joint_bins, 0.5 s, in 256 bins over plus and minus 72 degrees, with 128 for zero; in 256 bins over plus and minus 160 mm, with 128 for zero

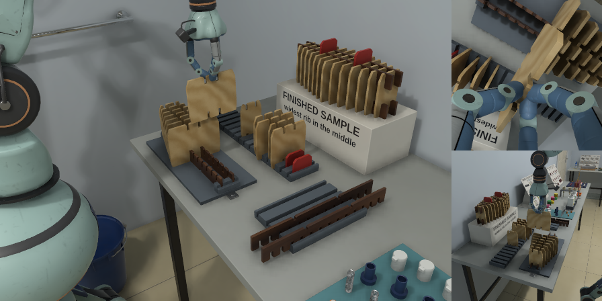R joints 6 9 110 -1 52 -81, 419 -49 245, 1 -3 -100, 25 97 -2, 1, tips 0 -11 146, 6 5 145, -5 5 145. Torso joints 267. Base. Camera -194 -730 579, 59 62 -52, 70 -71 -5

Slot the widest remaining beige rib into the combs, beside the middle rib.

125 132 149 127 102 132 28 128 128 128 128 128 128 128 128 128 128 128 128 128
